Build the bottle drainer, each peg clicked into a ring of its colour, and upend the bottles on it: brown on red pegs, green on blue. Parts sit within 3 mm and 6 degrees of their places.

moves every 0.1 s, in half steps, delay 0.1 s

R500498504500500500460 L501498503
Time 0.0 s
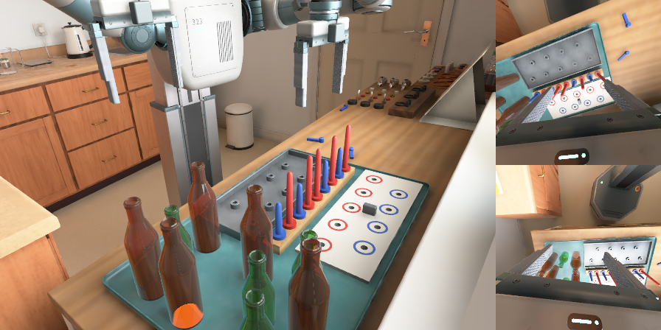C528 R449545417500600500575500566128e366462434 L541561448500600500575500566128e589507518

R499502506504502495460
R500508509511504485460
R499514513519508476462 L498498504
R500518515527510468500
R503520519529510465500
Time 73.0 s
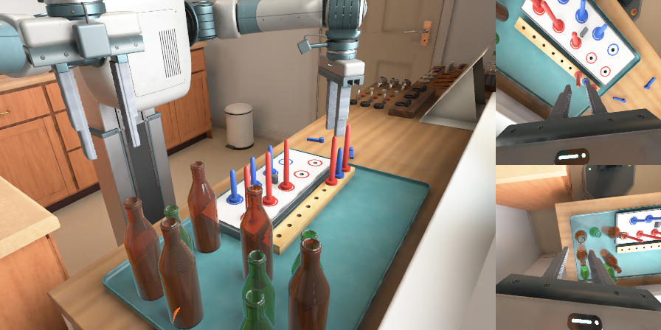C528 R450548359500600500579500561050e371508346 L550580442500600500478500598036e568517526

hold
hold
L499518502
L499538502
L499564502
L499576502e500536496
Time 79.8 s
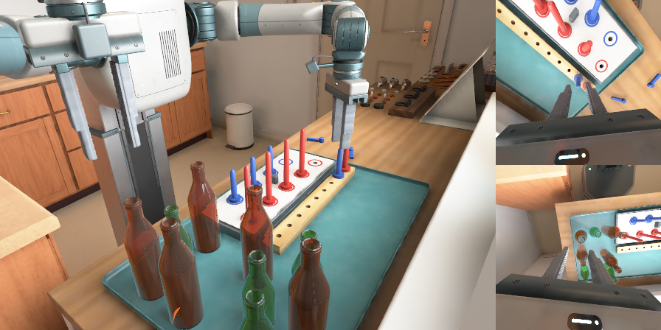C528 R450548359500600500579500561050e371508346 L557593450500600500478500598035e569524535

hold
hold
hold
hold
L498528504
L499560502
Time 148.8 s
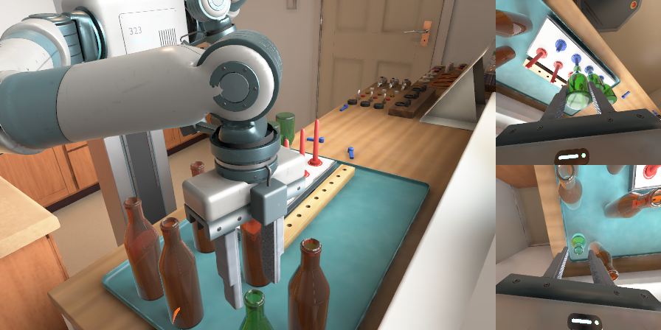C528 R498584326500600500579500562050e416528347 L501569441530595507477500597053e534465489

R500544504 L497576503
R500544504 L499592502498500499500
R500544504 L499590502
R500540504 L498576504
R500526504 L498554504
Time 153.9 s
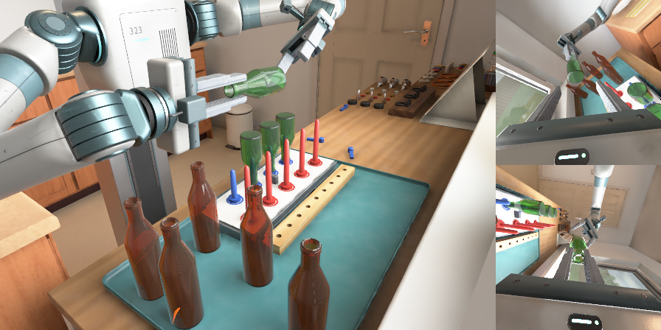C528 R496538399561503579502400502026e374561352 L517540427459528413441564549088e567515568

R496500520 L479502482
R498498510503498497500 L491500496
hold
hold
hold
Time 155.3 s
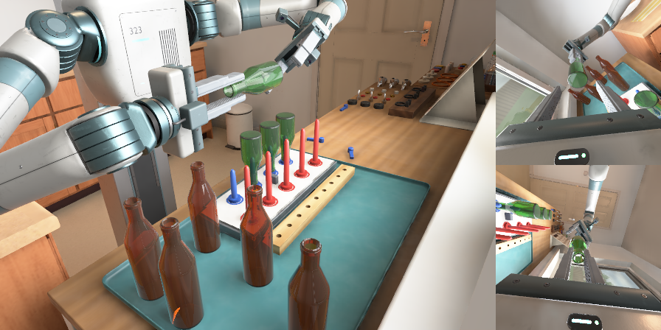C528 R495538401560499580499400499026e374564353 L515541424458524412439564546088e568515564

hold
L491498496e501480487
L479496482e500434461
L467496470e493382431
L457494459503500499500e482352407
L455496454e473358397
L458496456503498497500e469386401
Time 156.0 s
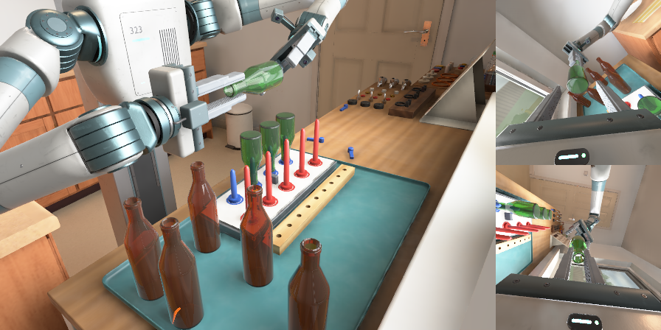C528 R496539402560499580499400499026e374564353 L510540419458524412439564547088e565492550

L467496461
L479496478
hold
hold
hold
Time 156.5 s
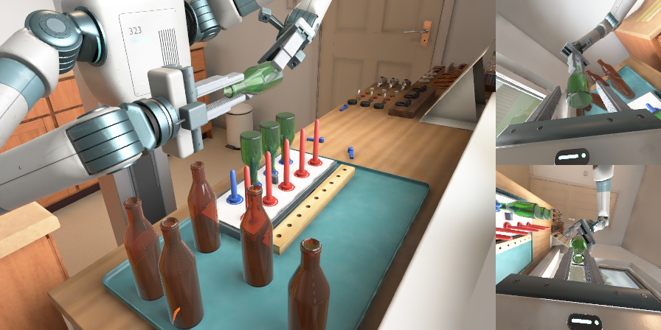C528 R495539401560499580499400499026e374564353 L505540412459525412439564547088e562481540

L498500504500500500460
L499500502500500500460
L499500502500500500460
L498498504500500500460
L498498504500500500490
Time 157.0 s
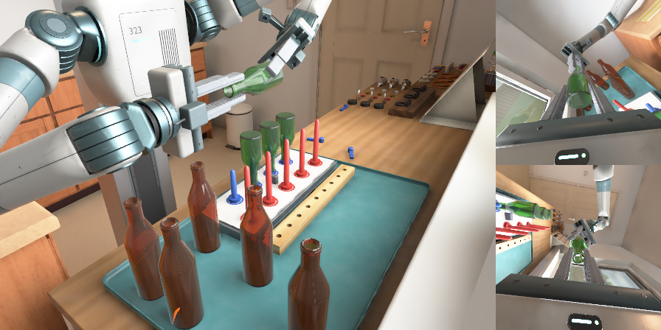C528 R495539401560499580499400499026e374564353 L505540412459525412439564547053e562482540

L498498504500500500490
L498498504500500500490
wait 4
R498498504500500500524
hold
hold
hold
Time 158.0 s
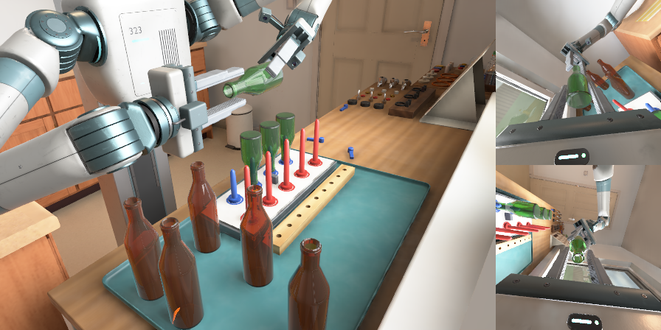C528 R495538401560499580499400499050e374564353 L505540412459526412439564547053e562482540

hold
L497496503e490480487
Le483462479
Le475450472
Le472448470
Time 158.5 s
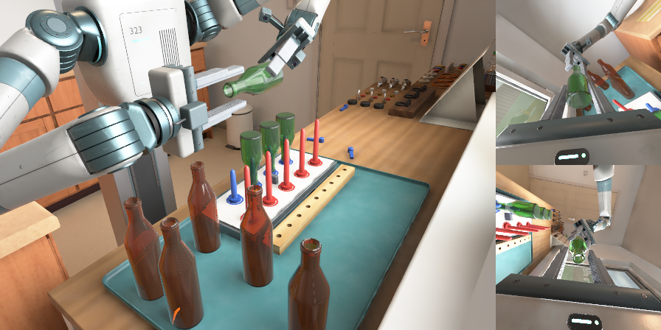C528 R495538402560499580499400499050e374564353 L505540412459525412439564547053e559476537

R488498488 L503498508e474454480
R470498463 L511498520e486472503
R473504442493502506500e483488499 L512500523503500497500
R496514435482504516500e507474488 L505504519508500492500
R521524437474504526500 L493514512517500486500
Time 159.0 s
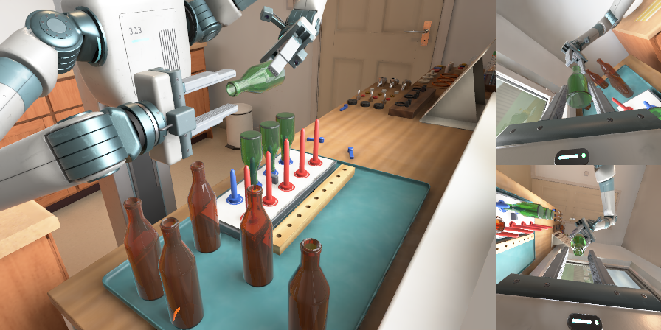C528 R492540393561503579502400502050e371562353 L506540415459528413440564548053e555468537

R534528436468506532500 L483526508527500479500
R535528435468506534500 L479530508533500475500
R533526434466508533500 L475534511536500472500
R532526433466506533500 L477534514539500471500
R533526434466506533500 L478534515539500471500
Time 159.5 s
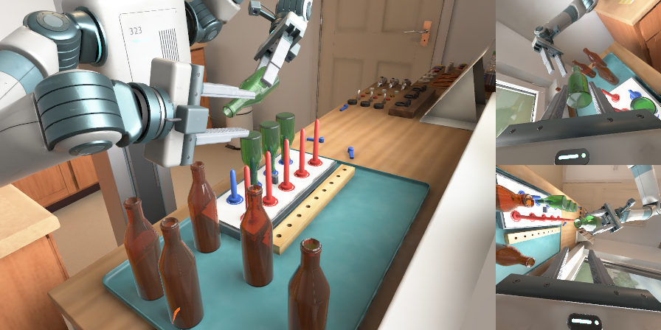C528 R499546379559535572526407525050e381551347 L502547416467554423452561563053e541451527

R533528434466506533500 L478534515539500471500
R533526434467508531500 L481532513537500470500
R532526433467508531500 L480532515537500470500
R532524433467508531500 L480530515538500469500
R531524430466506533500 L479530517539500471500
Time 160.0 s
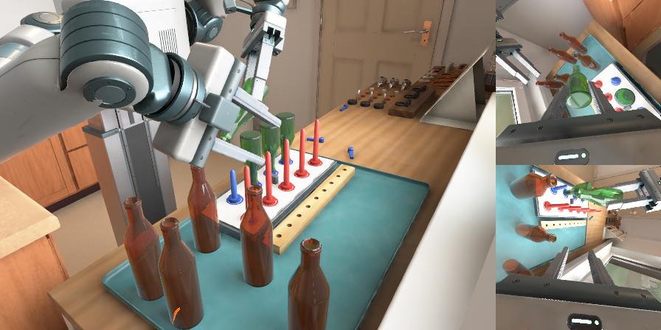C528 R507552363550564558548424544050e396540345 L498555419481580442464549579053e521438514

R530524432466506533500e579434500 L480528515539500471500
R530524432464506532500e577432503 L481528518539500471500
R530522432464506532500 L482528516537500470500
R527522433464508532500 L479528517537500470500
R524524436466508533500 L479526517537500470500
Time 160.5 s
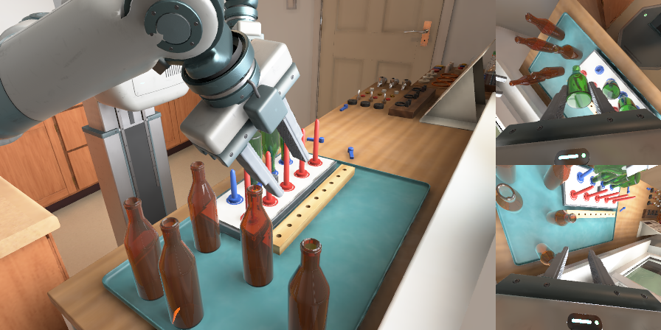C528 R513558348533587537565450557050e413527346 L494561421501595468473531591053e506434500

R521526442466506533500 L481524518539500471500e450522425
R518528449467506531500 L481524518539500471500e469536425
R515532456467506531500 L484522517536500472500e485546426
R510534463465506530500 L484522517535500474500e485550424
R504534471467506529500 L485516513529500478500e488546433
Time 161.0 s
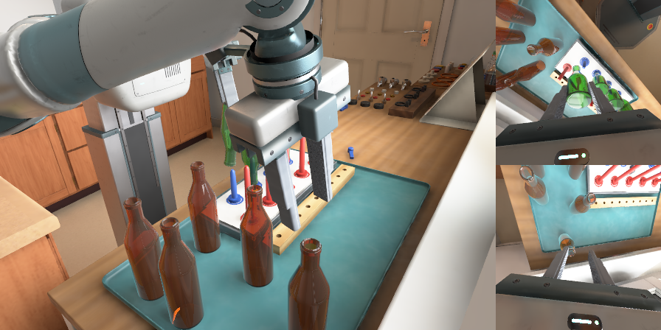C528 R517565336512598514576482562050e429519351 L490567424522598496477509597053e497441484

R499528482472504525500 L488512512522502484500e492540448
R497520492481504518500 L492504509514502489500e503530469
R498510499 Le514522482
R498502504
R498500504497500501500 L501498503
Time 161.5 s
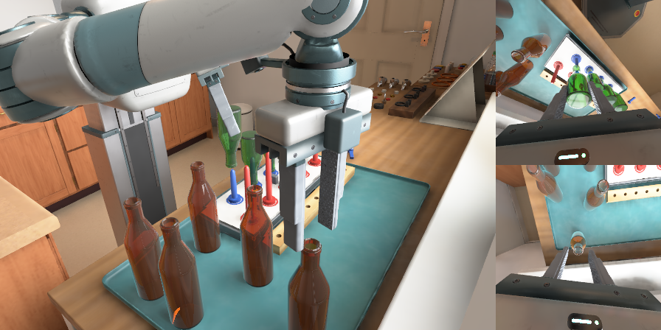C528 R517569333500600500579500561050e436518354 L489569426530595507478500598053e497446477

hold
L499498502
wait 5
L500496504
hold
hold
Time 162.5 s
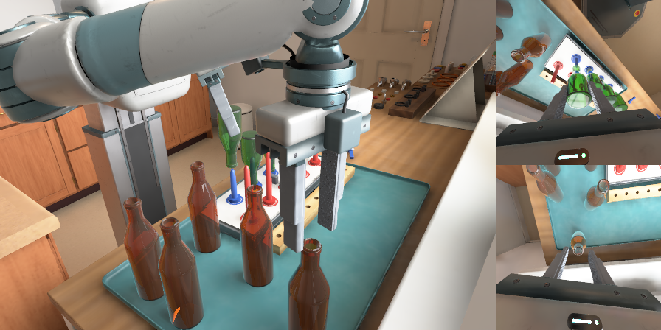C528 R517569333500600500579500561050e436518353 L489569426529595507478500598053e497446477

L501498503
hold
hold
R498506504 L498510504501498498500e510518487
R498522504 L498530505502498495500e517536472
R499538502 L496560505e537566455
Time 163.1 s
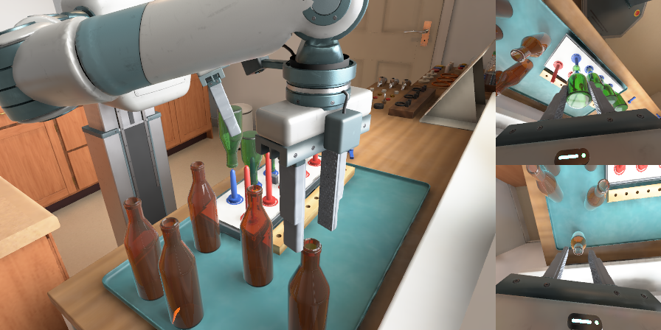C528 R517570334500600500579500561050e435519353 L489570426530595507477500597053e498448476

R501544503 L499586502e559594445
R501544503 L499594502e570606450
R503542503 L501586503e564600458
R500534504 L498564504e548582471
L498544504e535562480
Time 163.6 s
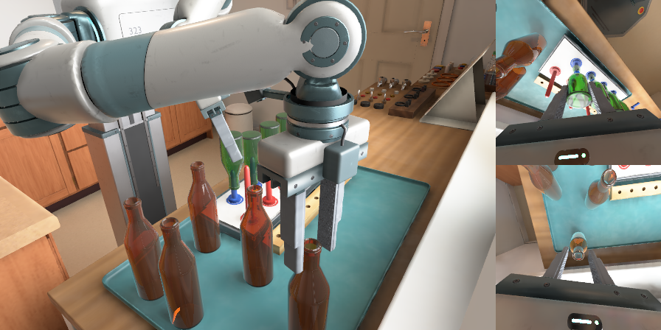C528 R517580333500600500579500561050e435524353 L489587426532594509477499597053e510467466

L498526504e523542488
Le513520495
hold
hold
hold
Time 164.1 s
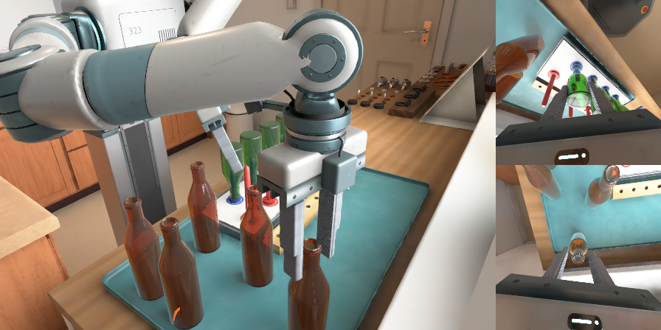C528 R517581334500600500579500561050e435524353 L489591426532594508477499597053e512471465

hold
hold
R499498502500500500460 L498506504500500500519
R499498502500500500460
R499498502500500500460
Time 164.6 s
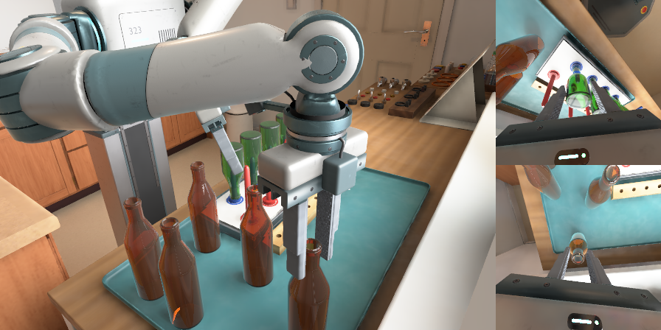C528 R517581333500600500579500561027e435524353 L489592426532594509477499597072e512472465

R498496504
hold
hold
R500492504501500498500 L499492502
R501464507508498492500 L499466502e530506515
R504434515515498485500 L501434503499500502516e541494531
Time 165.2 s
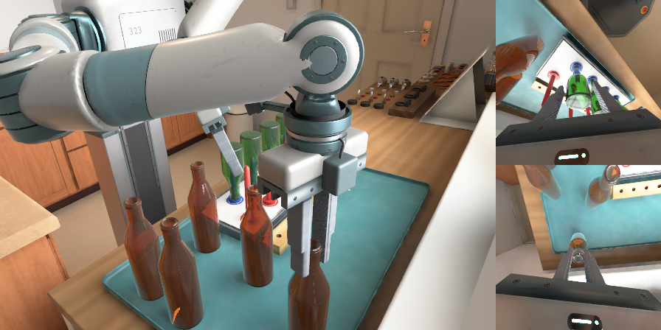C528 R517580334501600501579499562025e434524353 L489591426532594508477499597072e513471465

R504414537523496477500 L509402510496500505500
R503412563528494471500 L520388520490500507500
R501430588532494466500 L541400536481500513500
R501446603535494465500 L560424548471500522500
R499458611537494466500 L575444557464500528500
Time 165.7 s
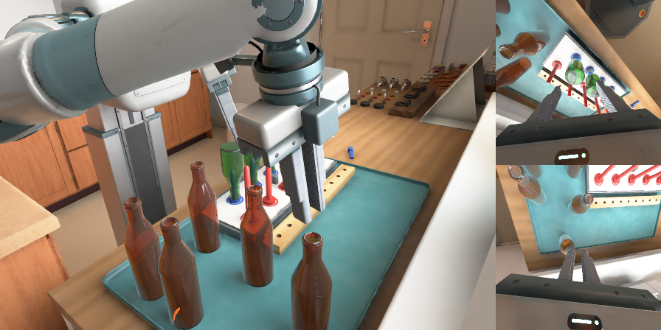C528 R518564346521595521573470561000e424524349 L494571430525597499477507597088e527462485

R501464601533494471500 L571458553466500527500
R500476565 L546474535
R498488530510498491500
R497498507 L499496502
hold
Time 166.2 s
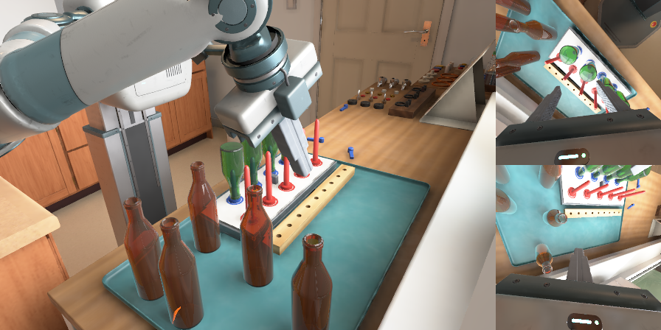C528 R518560359533588535567453558000e416529347 L504565437513598484476519595088e543462506

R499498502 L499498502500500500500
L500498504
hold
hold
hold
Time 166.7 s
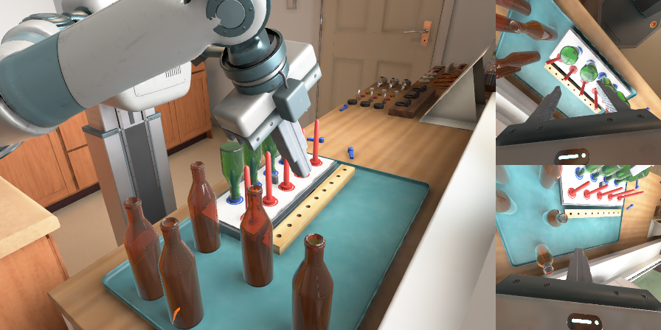C528 R518560359533588535566452557000e416529347 L504565437513598484476519595088e543462507

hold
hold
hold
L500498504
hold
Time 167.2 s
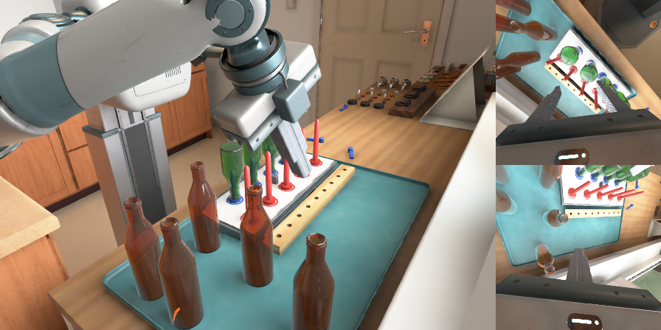C528 R518560359533588535567452557000e416529347 L503565436513598484476519595088e543462506

R499498502500500500540
R501502494496500505540
R501508478489502510540
R503516462481504518516
R505522450474504524500
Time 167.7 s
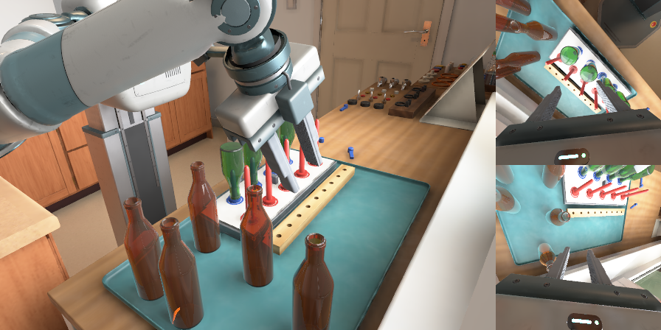C528 R518561355529591530569458559050e419527347 L503565436513598484476519595088e543462507

R503524443472506529500
R503524438469506530500
R501524437469506530500
R501522439470504528500
R501518448474504524500
